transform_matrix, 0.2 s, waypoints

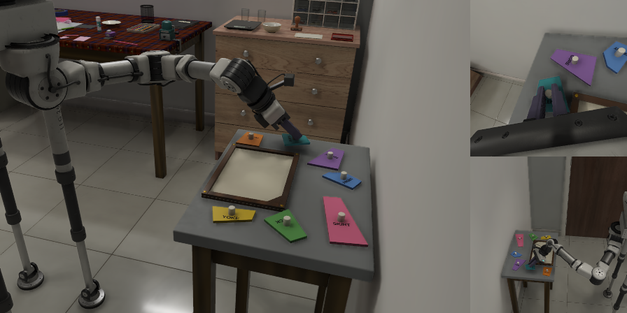R 820 244 807, 61 35 -70, 50 -87 0, 12. Base. Camera 987 -734 1262, -28 83 -48, 94 34 3
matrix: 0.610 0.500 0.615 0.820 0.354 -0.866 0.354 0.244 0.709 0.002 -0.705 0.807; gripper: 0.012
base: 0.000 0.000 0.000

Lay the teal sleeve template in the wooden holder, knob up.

matrix: 0.621 0.472 0.626 0.807 0.334 -0.881 0.334 0.216 0.709 0.002 -0.705 0.817; gripper: 0.000
